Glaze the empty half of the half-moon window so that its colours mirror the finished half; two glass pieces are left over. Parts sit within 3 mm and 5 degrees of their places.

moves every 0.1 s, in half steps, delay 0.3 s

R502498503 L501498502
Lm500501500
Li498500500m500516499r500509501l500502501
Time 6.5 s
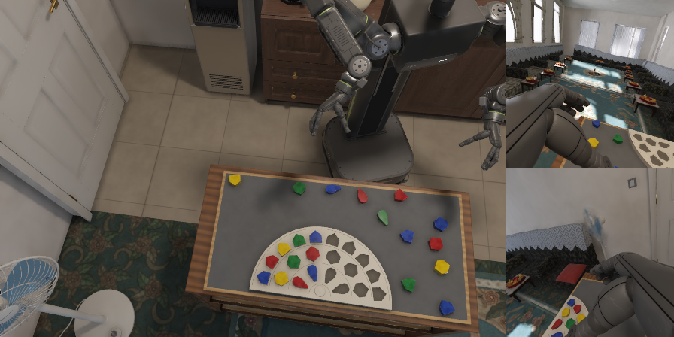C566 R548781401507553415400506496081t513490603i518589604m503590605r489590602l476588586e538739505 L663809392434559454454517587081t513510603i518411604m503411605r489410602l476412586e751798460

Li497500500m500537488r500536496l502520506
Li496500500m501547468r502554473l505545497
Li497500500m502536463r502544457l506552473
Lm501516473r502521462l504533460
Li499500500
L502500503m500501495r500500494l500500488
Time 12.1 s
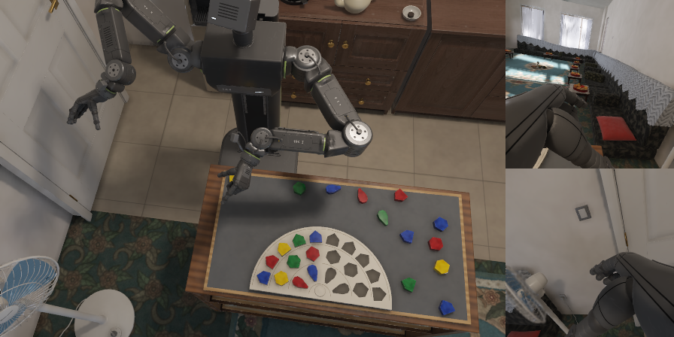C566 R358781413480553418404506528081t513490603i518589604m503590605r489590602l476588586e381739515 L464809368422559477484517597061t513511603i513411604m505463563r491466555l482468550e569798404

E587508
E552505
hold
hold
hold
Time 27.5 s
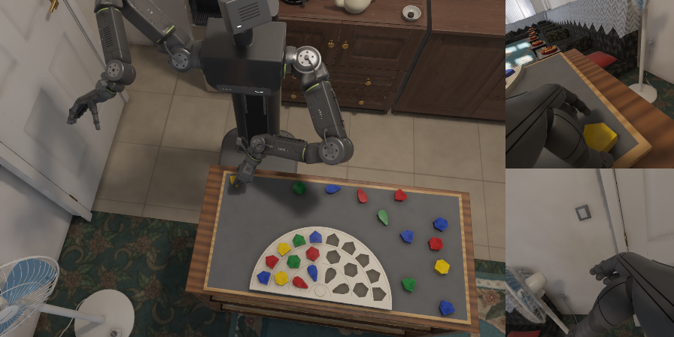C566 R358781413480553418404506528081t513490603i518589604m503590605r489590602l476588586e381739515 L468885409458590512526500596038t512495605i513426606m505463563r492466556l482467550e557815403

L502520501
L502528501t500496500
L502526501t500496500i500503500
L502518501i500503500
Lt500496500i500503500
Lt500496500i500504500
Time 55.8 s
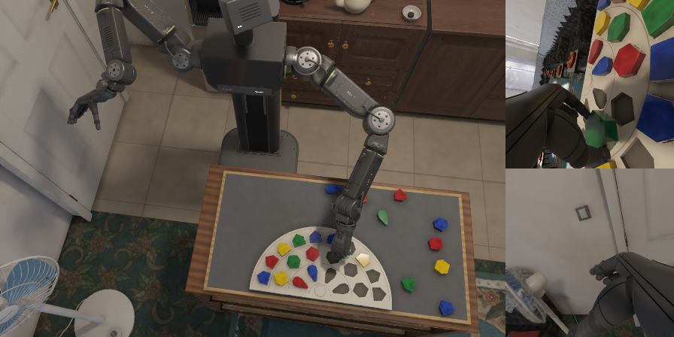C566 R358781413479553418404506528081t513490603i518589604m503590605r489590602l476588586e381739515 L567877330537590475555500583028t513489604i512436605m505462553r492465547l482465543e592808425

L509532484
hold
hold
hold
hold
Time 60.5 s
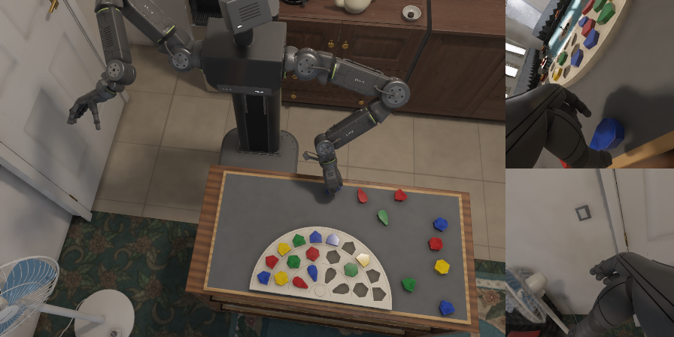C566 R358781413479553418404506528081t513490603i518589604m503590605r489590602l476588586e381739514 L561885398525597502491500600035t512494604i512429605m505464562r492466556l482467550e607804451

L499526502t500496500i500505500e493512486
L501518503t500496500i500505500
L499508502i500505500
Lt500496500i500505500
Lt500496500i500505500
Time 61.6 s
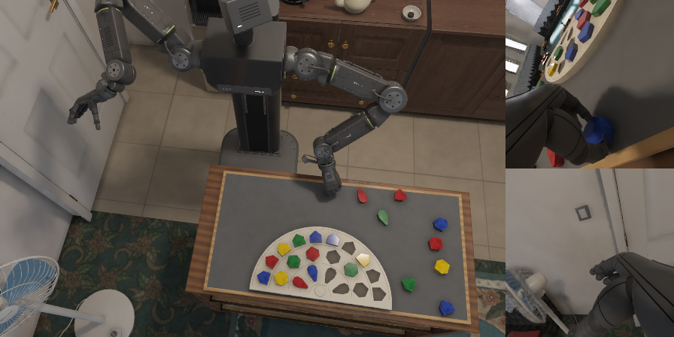C566 R358781413479553418404506528081t513490603i518589604m503590605r489590602l476588586e381739514 L561890398525597503488500599020t512484604i512441606m505464562r492466556l482467550e606807448

L499440502m500500497r500500498l501500498
L499434502r500500498
L499444502t501489498m500500497r500500498l500500498
L499464502
Lm500500498r499500498l500500498
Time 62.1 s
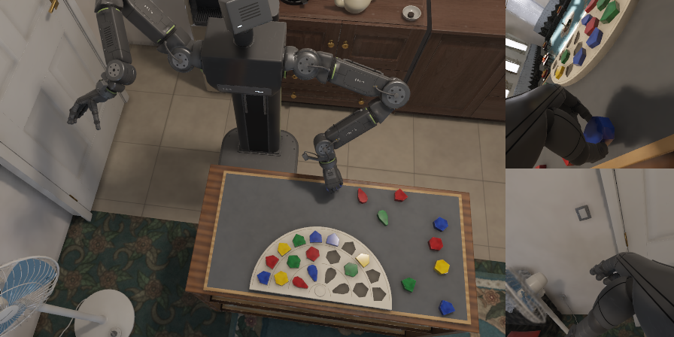C566 R358781413479553418404506528081t513490603i518589604m503590605r489590602l476588586e381739514 L561884398525597503488500599018t512483604i513441605m506464558r492466553l482467547e607803450

hold
Lm500499498r500500498l500499498
hold
hold
Lr500499499l500499499 B499504497
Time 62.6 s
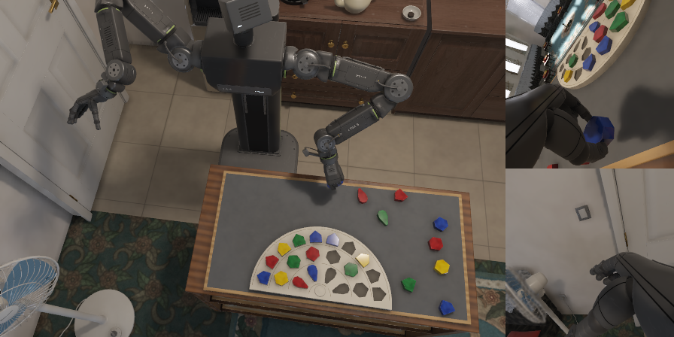C566 R358781413479553418404506528081t513490603i518589604m503590605r489590602l476588586e381739514 L561875398525597503488500599018t513483604i512441605m506463554r492466549l482467544e608800452

B497512492
B495521486
L507500503499500502500 B494529481
Lr499499499 B492536476
B490543471
B489550466
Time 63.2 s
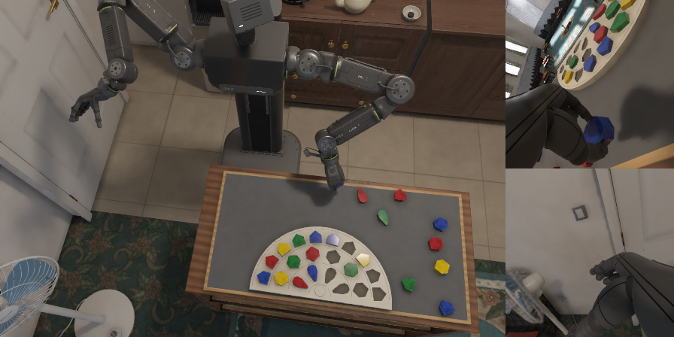C566 R359781415478553418405507529081t513490603i518589604m503590605r489590602l476588586e386739517 L562875397526597503489500599019t513483604i512441605m506462553r492465548l482465543e612800450

B489555463
B488560460
B487563458
B487565456
B487566456
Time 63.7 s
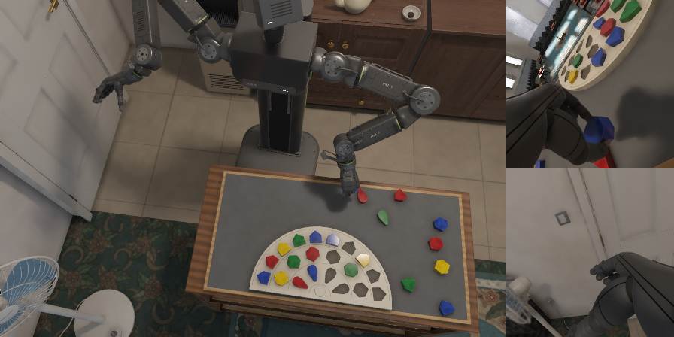C566 R377781433469553421409506541081t513490603i518589604m503590605r489590602l476588586e414739530 L576875390525597500502500600019t513483604i512441605m506462553r491465547l482465542e631800437

B486567455
B486566456
B487563457
B488560460
B489556462
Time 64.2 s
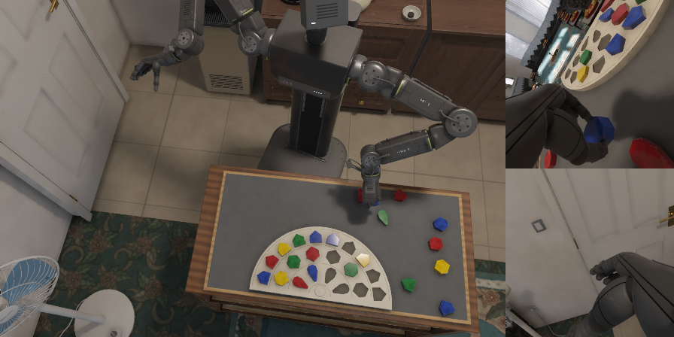C566 R405781452456553427417506555081t513490603i518589604m503590605r489590602l476588586e456739542 L594875377525597495518500598019t513483604i512441605m506462553r491465547l482465542e655800415

B489551466
B490544470
B492538475
B494530480
B495522485
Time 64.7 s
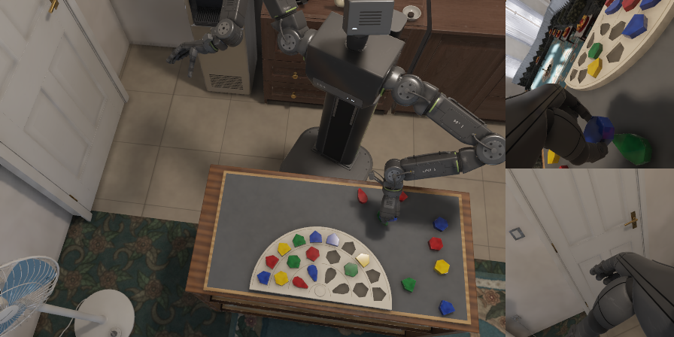C566 R432780465446553435426506567081t513490603i518589604m503590605r489590602l476588586e496739547 L608875363524597492532500595019t513483604i512441605m506462553r491465547l482465542e674800392

B497514490
hold
hold
hold
hold
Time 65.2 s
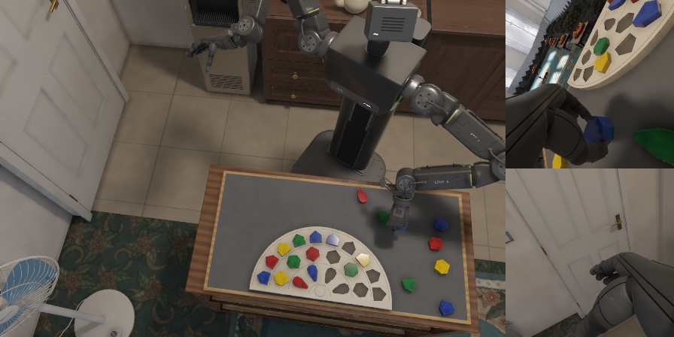C566 R445780470441553439431506572081t513490603i518589604m503590605r489590602l476588586e515739547 L613875356523597490539500592019t513483604i512441605m506462553r491465547l482465542e681800380

hold
hold
L489498491500512500500
L470498481500524500500
L448498468500542500500
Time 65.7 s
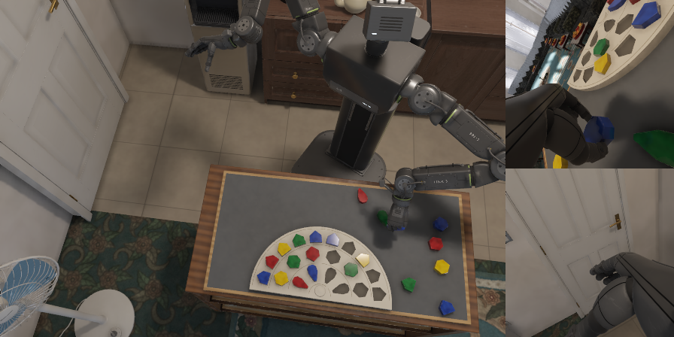C566 R444781471441553439431506572081t513490603i518589604m503590605r489590602l476588586e515739547 L613875356523597490539500592019t513483604i512441605m506462553r491465547l482465542e681800380

L431498457500556500500
L422498448500568500500
L415498441500574500500
L413498439500578502500
L409498440498578502500
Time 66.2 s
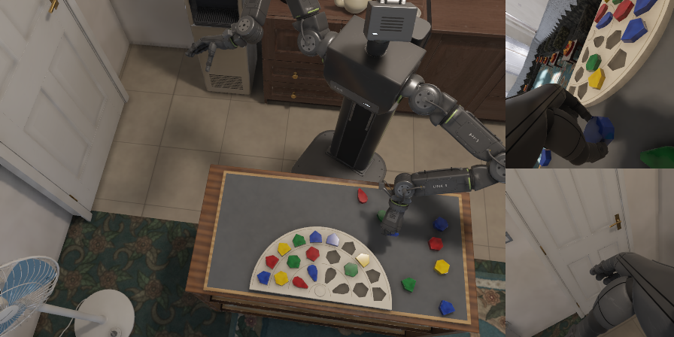C566 R445781471441553439431506572081t513490603i518589604m503590605r489590602l476588586e515739547 L605875351521597486557499582019t513483604i512441605m506462553r491465547l482465542e679801378

L409496440498578502500
L408496438498578502500
L410496438498578502500e420502453
L410496436498578502500t500490498r500499500e410504454
L410494434498576502500
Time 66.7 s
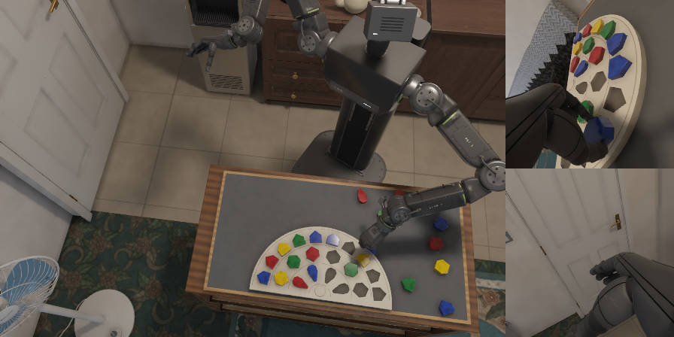C566 R445781470441553439431506572081t513490603i518589604m503590605r489590602l476588586e515739547 L588876339512597478590498544019t513483604i512441605m506462553r491465547l482465542e671805372

L410496436498576502500
L413506441498572504500
L424520452500566504500
L446536468500546504500
L468544483498528502500
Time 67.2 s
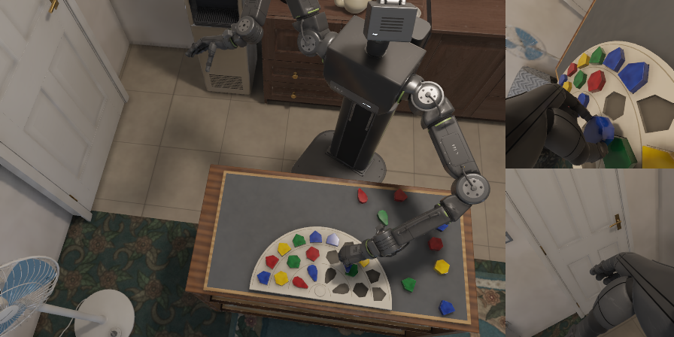C566 R445781470441553439431506572081t513490603i518589604m503590605r489590602l476588586e515739547 L567876323498597475598498482019t512483604i512441605m506462553r491464547l482465542e650808363

L487534493
hold
L502504500498502500500
hold
hold
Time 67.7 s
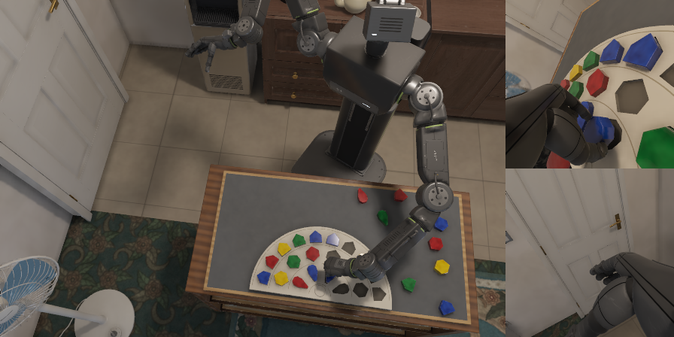C566 R444781470441553439431506572081t513490603i518589604m503590605r489590602l476588586e515739547 L555883316488597478587500451019t512483604i512441605m506462553r491464547l482465542e629817361

hold
L504506502496498502500
L504512504492498505500
L505514506
L503512506
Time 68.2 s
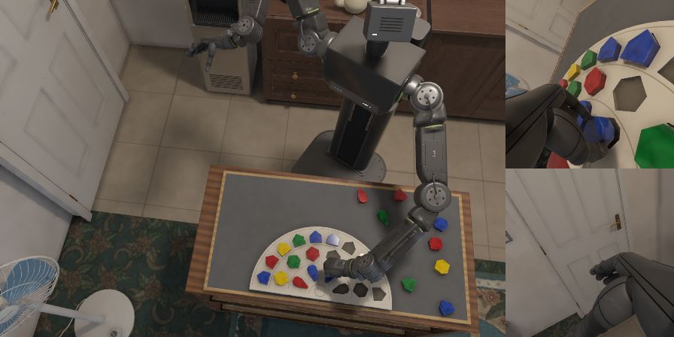C566 R445781470441553439431506572081t513490603i518589604m503590605r489590602l476588586e515739547 L555883316487597478587500451019t512483604i512441605m506462553r491464547l482465542e628817362

L502510502498500500500
L500512502
hold
hold
hold
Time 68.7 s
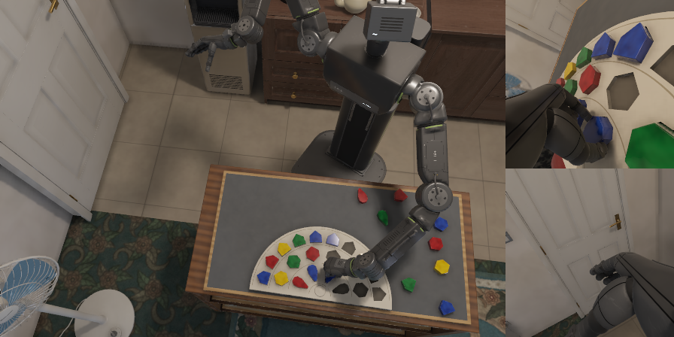C566 R445781471441553439431506572081t513490603i518589604m503590605r489590602l476588586e515739547 L555886316486596474587500451019t512483604i512441605m506462553r491464547l482465542e630819362

hold
L502502502496500502500t500495499i501505499
L504500502494500503500t500499500i500500501
L504500502494500503500t500501500i500499500
Lt500501500i500498500
L504500500t500502500i500498500
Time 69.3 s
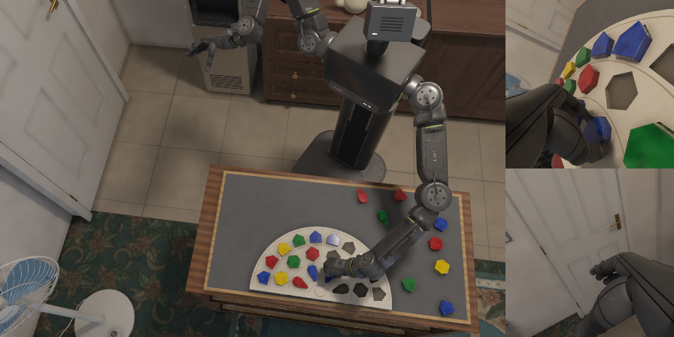C566 R445781471441553439431506572081t513490603i518589604m503590605r489590602l476588586e515739547 L555887316485595474587500451019t512483604i512441605m506462553r491464547l482465542e630820363

L504494500498500500500t500503500i500497500
L504476502t500507500i500490500m500501503r500501503l500501503e511484495
L505454508502498502500t501505500i501489499m500501506e523470491
L520434536515492506500i501494499m500501506r500502506l500502505
L538428570529484511500i501499500m500500505r500500503l500501502
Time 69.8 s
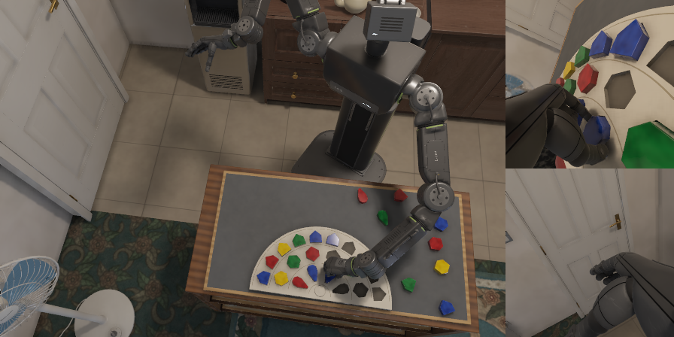C566 R445781471441553439431506572081t513490603i518589604m503590605r489590602l476588586e515739547 L555887316484594471587500451023t512486604i512438606m506462553r491464547l482465542e632820363

L558444604544476515500m500500504r500500503
L569464627550468518500r500500502l501500501
L574484641552462516500e628474544
L577494646552456512500e620464549
L575498649551454504500r500500501l500500501
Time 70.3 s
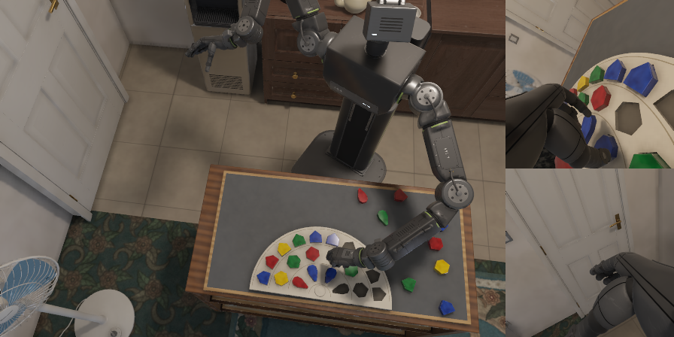C566 R445781470441553439431506572081t513490603i518589604m503590605r489590602l476588586e515739547 L560875326481597482591510459032t512491604i513430605m506464561r491465552l481467547e646813363

L575500651550454496500l500500501
L573502651549458488500l500500501
L571508647550460480500r500501501l500500502
L566524636547468475500
L556540619543474473500
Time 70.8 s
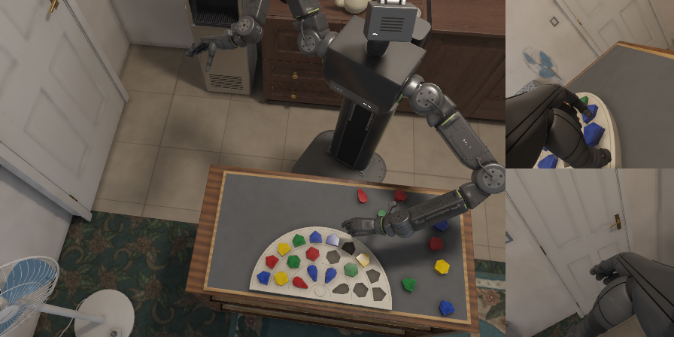C566 R445781470441553439431506572081t513490603i518589604m503590605r489590602l476588586e515739547 L576873357475596510597525497032t513491604i513430605m506464562r491466555l482467548e672805373

L540554586534484476500
L524558556522492483500
L511544529
L505522511
hold
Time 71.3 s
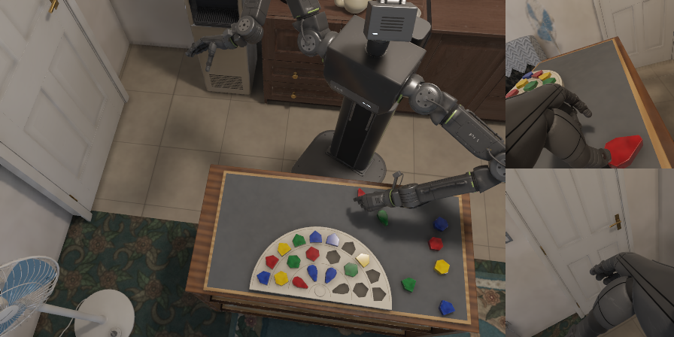C566 R445781471441553439431506572081t513490603i518589604m503590605r489590602l476588586e515739547 L590879385486592536597505525032t513491604i513430605m506464562r491467556l482467550e680800379

hold
hold
L500510502t500495500i500505500
L500520502
L500528502t500495500i500505500
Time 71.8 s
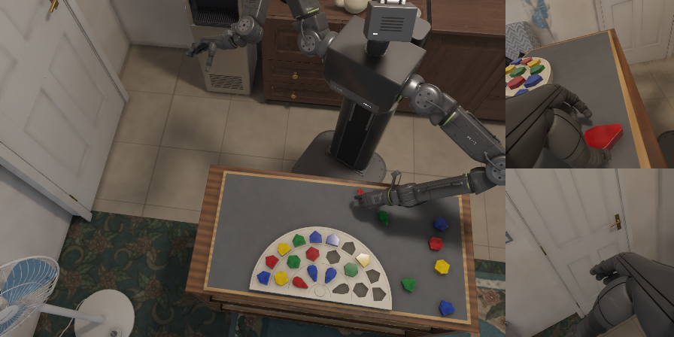C566 R445781471441553439431506572081t513490603i518589604m503590605r489590602l476588586e515739547 L591885388489591540597500526032t513491604i513430605m506464562r491467556l482467550e679803379

L500526502t500496500i500505500
L500518500t500496500i500505500
Li500505500
Lt500496500i500505500
Lt499500500i500501500
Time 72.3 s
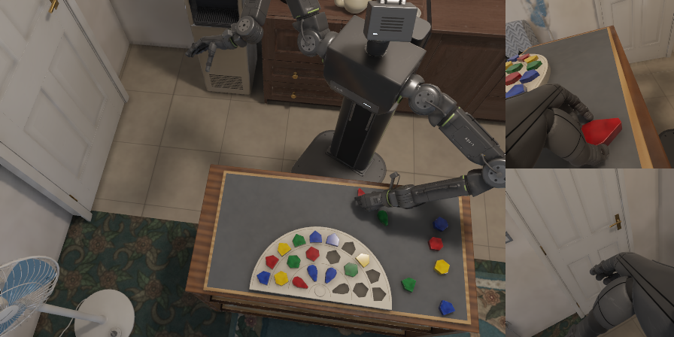C566 R445781470441553439431506572081t513490603i518589604m503590605r489590602l476588586e515739547 L591889388489591540597500526022t513485604i513437605m506464562r491467556l482467550e678805378

Lt500495499i500505499r500500499l501500499
L502500502t501491498i501509498m500500498r500500497l501500498
L502488500t501489498i501510498m500500497
L500464498500498500500t501489498i501511497l501500498
L493442477500486500500m500500497r500500498l501500498
L484430443500468500500i501511498m500500497r500500498
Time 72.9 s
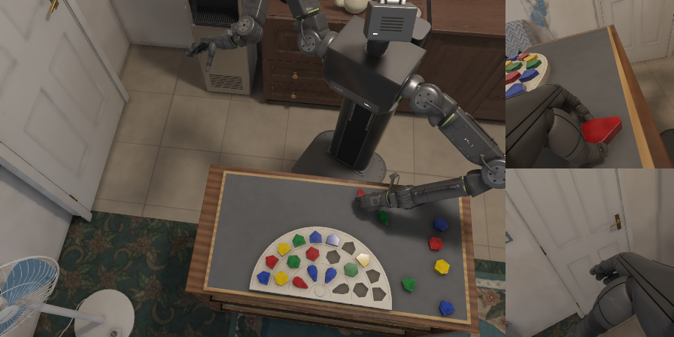C566 R445781471441553439431506572081t513490603i518589604m503590605r489590602l476588586e515739547 L591890388489591540597500526019t513483604i513440605m506464562r491467555l482467550e677806377

L473438406500450500500r500500498l500500498
L466456379500436500500m500500497r500500498l500500498
L463476363500428500500
L460488356500424500500m500500498r500500498l500500498
L457496354498422502500e461530472
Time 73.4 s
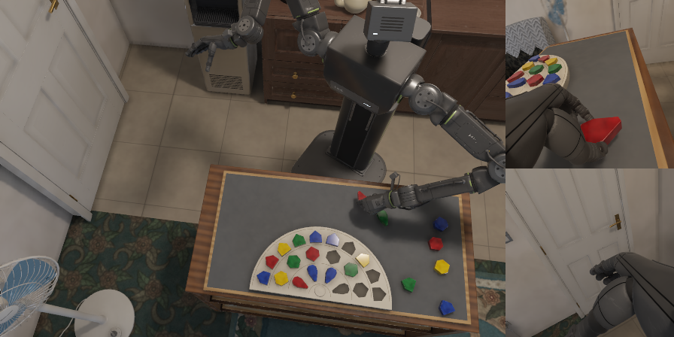C566 R445781471441553439431506572081t513490603i518589604m503590605r489590602l476588586e515739547 L589879380483591538591500541018t513483604i512441605m506464557r492467551l483467546e680801379

L457498354498420502500m500499498r500499498l500499499
L458498356498420500500
L456498356498420500500
L456498358498420500500
L456500358496420500500t500489498r500499499l500499499
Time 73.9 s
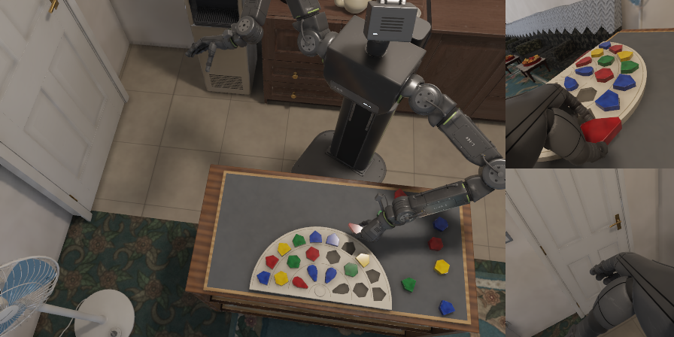C566 R445781470441553439431506572081t513490603i518589604m503590605r489590602l476588586e515739547 L580877352467591527562499579018t513483604i512441605m506464554r492467549l482467544e674805375

L459504364498424500500e396548467
L460514376498430498500e386542471
L467526403498444498500
L479538438498462498500
L490538469r499499500
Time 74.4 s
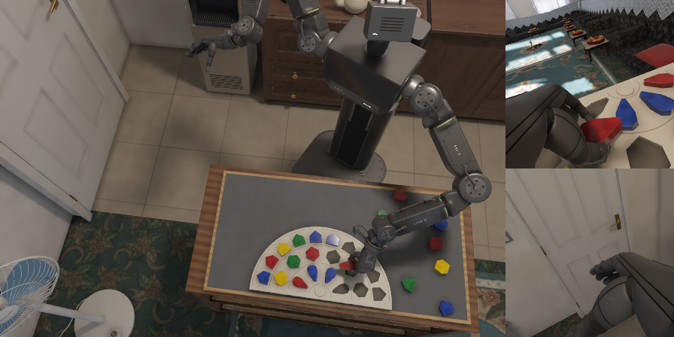C566 R445781470441553439431506572081t513490603i518589604m503590605r489590602l476588586e515739547 L570877320458591504508499600018t512483604i512441605m506463553r492465548l482466543e656816367

L499526488
hold
L500502502498498500500
hold
hold
